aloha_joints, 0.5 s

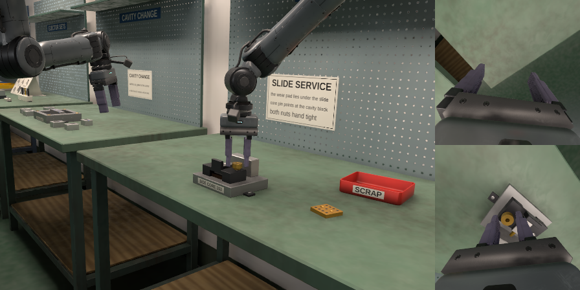R joints 16 69 -77 117 -40 -43 104, 179 -312 80, 0 0 -100, -18 98 0, 36. L joints -4 -5 -7 107 13 -97 87, 426 164 180, 11 -14 -98, -99 -6 -10, 94. Torso joints 649. Base. Camera -834 -458 336, 96 19 -20, 20 -98 2
[-0.071, -0.089, -0.126, 1.867, 0.222, -1.687, 1.518, 1.00, 0.278, 1.196, -1.348, 2.042, -0.691, -0.748, 1.809, 0.38, 0.649, 0.000, 0.000, 0.000]

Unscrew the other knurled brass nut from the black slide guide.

[-0.071, -0.089, -0.126, 1.867, 0.222, -1.686, 1.518, 1.00, 0.266, 1.195, -1.333, 2.042, -0.693, -0.749, 1.910, 0.00, 0.649, 0.000, 0.000, 0.000]
